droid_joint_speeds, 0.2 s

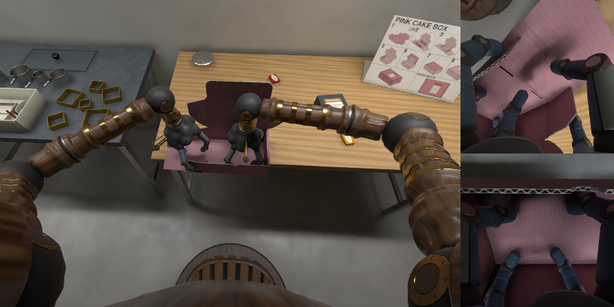R joints 33 65 -104 105 62 -84 32, 568 -28 19, 0 1 -100, 70 71 0, 82, tips 0 -56 176, 71 0 177, 0 46 174, -58 0 176. L joints 62 56 -100 114 62 -86 -37, 565 177 43, 0 -21 -98, 0 98 -21, 59, tips 0 42 179, 82 0 179, 0 -37 179, -82 0 179. Torso joints 361. Base. Camera 100 5 810, 51 2 -86, 5 -100 0

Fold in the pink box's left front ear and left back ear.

[0.00, 0.00, 0.00, 0.00, 0.00, 0.00, 0.00, 0.42, 0.000, -0.075, 0.014, 0.100, -0.001, 0.016, 0.000, 0.120, 0.023, -0.128, -0.001, 0.023, 0.00, 0.00, 0.00, 0.00, 0.00, 0.00, 0.00, 0.93, 0.000, -0.105, -0.042, -0.176, 0.000, -0.030, 0.000, 0.142, -0.083, 0.171, 0.000, -0.030, 0.000, 0.000, 0.000, 0.00]
